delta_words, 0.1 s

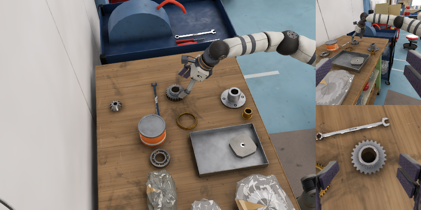R 45 926 804, -53 84 7, 13 0 99, 101. L 484 759 310, -51 12 85, 86 4 51, 120. Camera 1840, -5 79 61, 100 6 0

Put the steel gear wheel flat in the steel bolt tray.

R left 17 down 26 away 1 tipaway 0 L right 0
